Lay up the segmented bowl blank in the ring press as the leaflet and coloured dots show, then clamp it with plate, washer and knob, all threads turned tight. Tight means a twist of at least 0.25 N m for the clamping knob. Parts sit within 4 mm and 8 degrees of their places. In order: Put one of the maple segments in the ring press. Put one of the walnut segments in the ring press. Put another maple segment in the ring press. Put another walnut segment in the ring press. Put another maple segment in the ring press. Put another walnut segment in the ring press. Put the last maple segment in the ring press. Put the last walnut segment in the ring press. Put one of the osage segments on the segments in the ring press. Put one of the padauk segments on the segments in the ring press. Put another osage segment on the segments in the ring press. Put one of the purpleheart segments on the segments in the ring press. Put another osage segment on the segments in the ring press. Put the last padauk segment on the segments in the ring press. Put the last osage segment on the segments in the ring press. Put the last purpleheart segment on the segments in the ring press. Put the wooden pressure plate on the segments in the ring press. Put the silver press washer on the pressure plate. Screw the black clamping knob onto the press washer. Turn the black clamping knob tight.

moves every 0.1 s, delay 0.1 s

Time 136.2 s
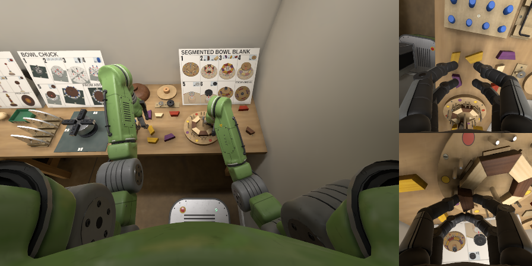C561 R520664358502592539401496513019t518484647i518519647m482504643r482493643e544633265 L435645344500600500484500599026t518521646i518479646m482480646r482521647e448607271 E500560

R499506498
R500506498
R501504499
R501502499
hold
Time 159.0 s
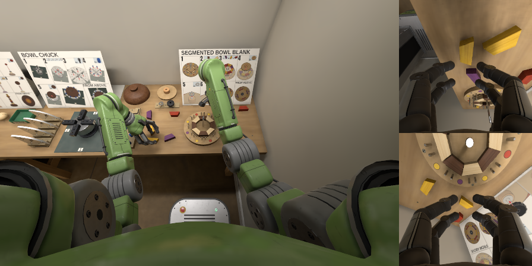C561 R531647367517597515428502569025t518480647i518521646m482520647r482480646e541617288 L443664335540591497508500600038t518527646i518473647m482473646r482527646e444619265 E500560

R547494472491465505500
R548494470490466504500
R548494469490468503500
R546495470491473502500
R542498473493479501500
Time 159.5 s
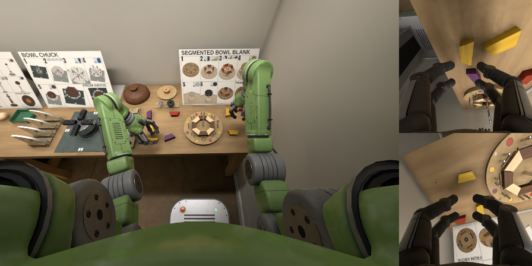C561 R555644352501600505401500515025t518480647i518521646m482520647r482480647e553609276 L443664335540591497508500600038t518527646i518473647m482473646r482527646e444619265 E500560

R531503479495487500500e509487487 Le500501501
R520506486e505497493
R510505493499499500500
hold
hold
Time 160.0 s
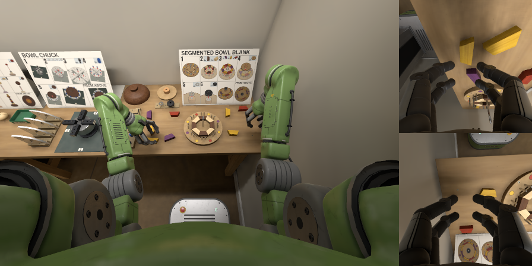C561 R567645344500600500400500499025t518480647i518521646m482520647r482480647e556608272 L443664335540592497508500600038t518527646i518473647m482473646r482527646e444619266 E500560

hold
R500499498
hold
L500505499
L501514500500499500500
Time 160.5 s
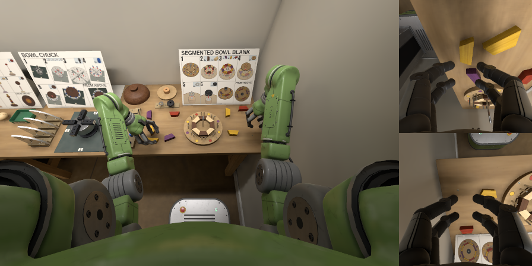C561 R567645344500600500400500500025t518480647i518521646m482520647r482480647e556608272 L443665335540592497508500600038t518527646i518473647m482473646r482527646e444620266 E500560

L501518500
L500515500
L499510499
L500505499
L500502499
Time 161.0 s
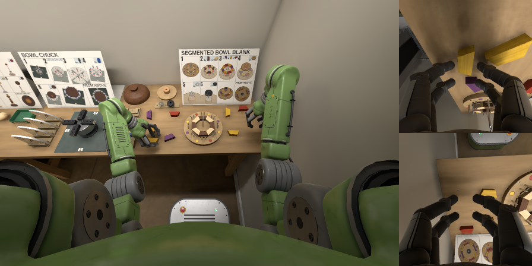C561 R567645344500600500400500500025t518480647i518521646m482520647r482480647e556608272 L443672335540591497507500600038t518527646i518473647m482473646r482527646e444624265 E500560

L500500499
hold
Lt500498500i500503500m500503500r500497500
Lt500492500i500509500m500508500r500492500
Lt500488500i500512500m500512500r500488500
Lt500488500i500512500m500512500r500488500
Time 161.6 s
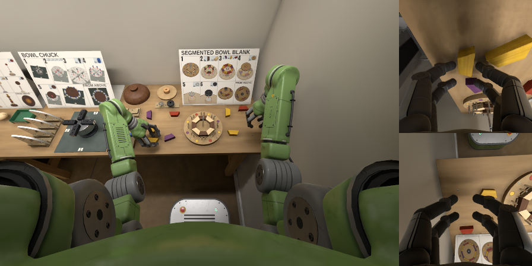C561 R567645344500600500400500500025t518480647i518521646m482520647r482480647e556608272 L443672335540592497507500600025t518520647i518479647m482479647r482521647e444624265 E500560

Lt500498499i500504499m500503499r500497499
Lt500494497i500512495m500508496r500492496
Lt500488494i500521490m500514493r500486493
Lt500484494i500523490m500517492r500483492
Lt500482493i500523490m500515494r500485494
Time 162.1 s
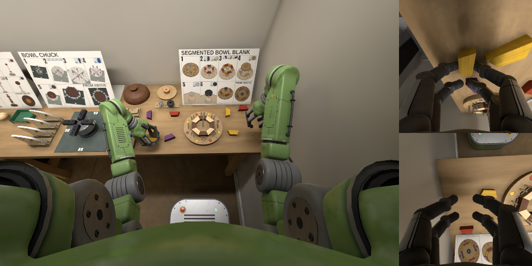C561 R567645344500600500400500500025t518480647i518521646m482520647r482480647e556608272 L443672335540591497507500600020t518519646i518482646m482494642r482506642e444624265 E500560

Lm500510496r500490496
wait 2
L501489499
L502476501
L510465507
L520460514
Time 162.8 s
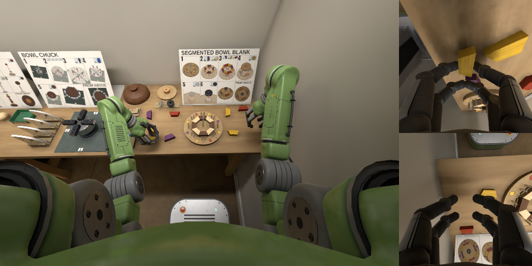C561 R567645344500600500400500500025t518480647i518521646m482520647r482480647e556608272 L445664336540592497507500600020t518518646i518482646m482494642r482506642e445620266 E500560

L533465525
L544476533500501499500
R500500500 L550484538500508499500
L550488538500516500500
L547490537501524500500
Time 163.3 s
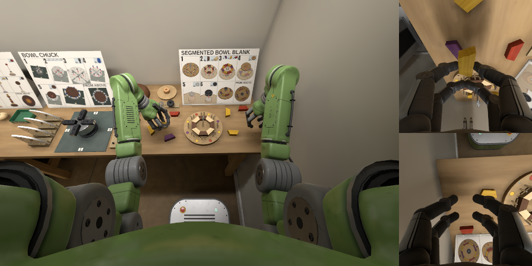C561 R567645344500600500400500500025t518480647i518521646m482520647r482480647e556608272 L464652352540591493515501599020t518518646i518482646m482494642r482506642e449613284 E500560

L545491535501530499500
L543491532501534499500
L543490528502535499500
L544489520502536499500
L544488510502536499500e534461535
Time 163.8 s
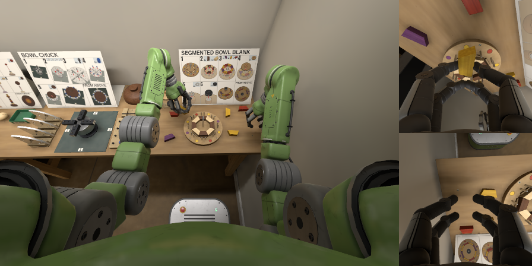C561 R567645344500600500400500500025t518480647i518521646m482520647r482480647e556608271 L490647368529591470572500570020t518518646i518482646m482494642r482506642e462592310 E500560

L543486495502536499500e535471520
L540485482501536500500e535481506
L537486472501536500500e533488495
L534489465501536499500
L532497461500535499500e529495480
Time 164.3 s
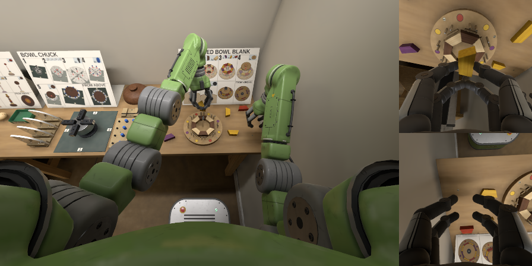C561 R567645344500600500400500500025t518480647i518521646m482520647r482480647e555608271 L510641359505592460599499510020t518518646i518482646m482494642r482506642e479581312 E500560

L530508461500533500500e527506479
L523523470500528500500
L513535482500521500500
L505535491499512499500
L500525497500505499500
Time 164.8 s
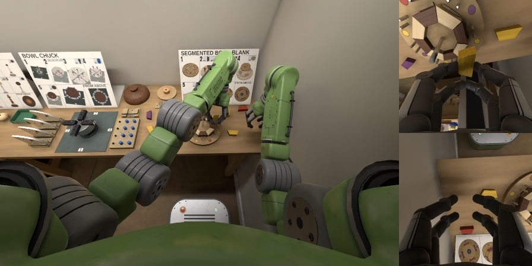C561 R567646344500600500400500500025t518480647i518521646m482520647r482480647e555608272 L520652347487591461595499467020t518518646i518482646m482494642r482506642e489589305 E500560

L498513499
L498504499500500500500
hold
hold
hold
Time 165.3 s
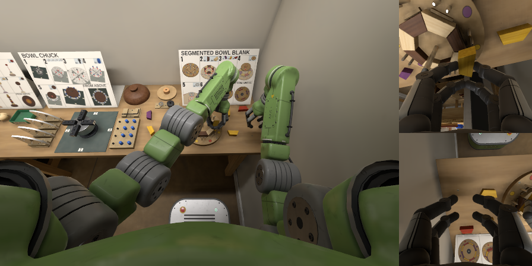C561 R567646344500600500400500500025t518480647i518521646m482520647r482480647e555608272 L520657347487591461594499465020t518518646i518482646m482494642r482506642e489592305 E500560

L499499499
hold
L498498499
hold
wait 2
L499503498
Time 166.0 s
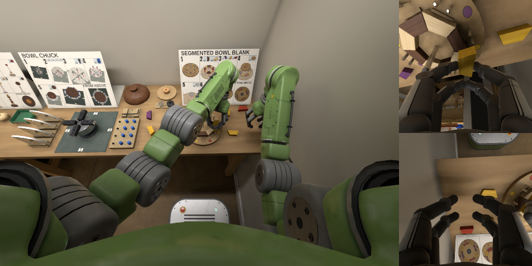C561 R567646344500600500400500500025t518480647i518521646m482520647r482480647e555608272 L520657347487591461594499465020t518518646i518482646m482494642r482506642e489592305 E500560

L498507497501501499500
L497507498
L496505499
L496504500
L496504500
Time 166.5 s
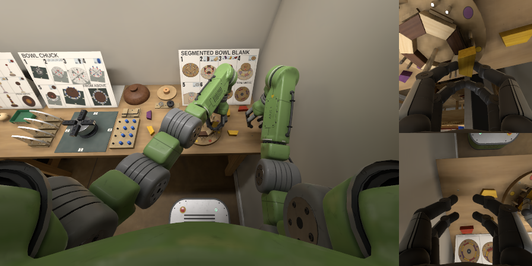C561 R567646344500600500400500500025t518480647i518521646m482520647r482480647e555608272 L519660347487592462594498465020t518518646i518482646m482494642r482506642e488595304 E500560

L497505500
L499506499
L499505498
L499503499
L499502499
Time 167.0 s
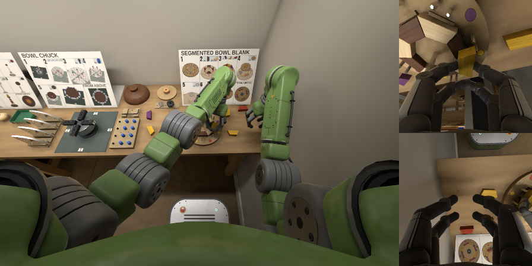C561 R567646344500600500400500500025t518480647i518521646m482520647r482480647e555608272 L519663347487592462594498465020t518518646i518482646m482494642r482506642e488597304 E500560

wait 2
L499499498
hold
Rt500497500i500503500m500503500r500497500 Lt500486495i500517494m500507497r500493497
Rt500493500i500506500m500507500r500493500 Lt500495498i500506498m500502499r500497499
Rt500494500m500506500r500494500 Lt500501500i500499500m500499500r500501500
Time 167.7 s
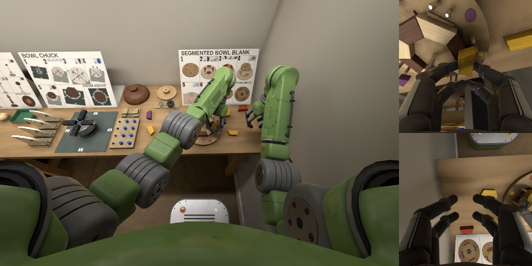C561 R567646344500600500400500500033t518475647i518524646m482524647r482476647e555608272 L519663347487592462594498465021t518519646i518481647m482494642r482506642e488597304 E500560

Lt500502500m500499500r500501500
Lt500502500i500499500m500498500r500502500
Lt500502500i500498500m500498500r500502500
Lt500502500m500498500r500502500
hold
Lt500499500m500492502r500508502
Lt500499500m500490503r500510503
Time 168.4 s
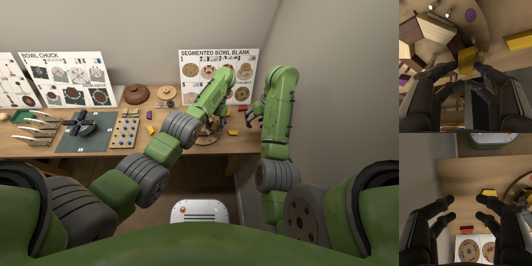C561 R567646344500600500400500500037t518473647i518527646m482527647r482473647e555608272 L519663347487592462594498465028t518522647i518478647m482490643r482510643e488597304 E500560

Lm500490503r500510503
Lm500493502r500507502
R499499500
R500501507501505500500 L499496499m500498501
R500503516503511499500 L499493499
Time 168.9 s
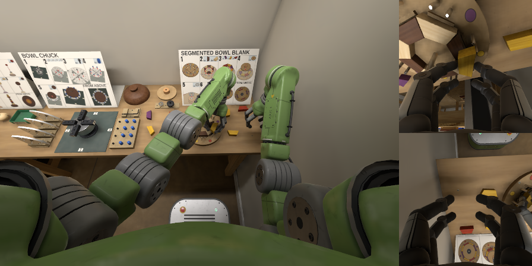C561 R567646345500600500400500502037t518473647i518527646m482527647r482473647e556608273 L519663347487592462594498465027t518521647i518478647m482479646r482521646e488597304 E500560

R501505524505518499500e501511518 L499488499r500501501
R501507530507525498500e501511517 L498485498
R501507532509531497500 L498478498500499500500
R501506531510534496500 L498472499500496500500
R500506530510535495500 L498459500501491500500
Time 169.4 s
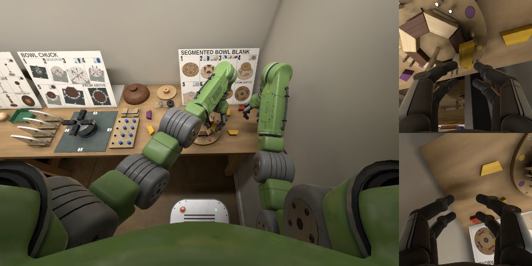C561 R568649359505599510409501542037t518473647i518527646m482527647r482473647e555614282 L519654347488592462594498466027t518522647i518478647m482479646r482522647e487590303 E500560

R500506530509535494500 L495449503503485500500
R500506530508535493500 L488449516504479499500
R500507530507535492500 L479457531505474499500
R500509532506535491500 L472474543505471500500
R500511534505534490500 L469492549505470501500
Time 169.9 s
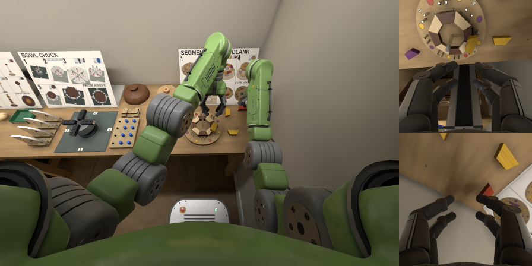C561 R569653376525596513452501588037t518473647i518527646m482527647r482473647e551615297 L513631357502595467600498501027t518522647i518478647m482479646r482522647e480578308 E500560

R501515533504530491500 L466503550506469502500
R501517529503525493500 L464505545507468502500
R500518517502515496500e497488521 L456506530507467503500e474507507
R500516507501506498500e498492514 L449506513506467504500e470508491
R500510500501502499500e499495505 L447505491506466504500
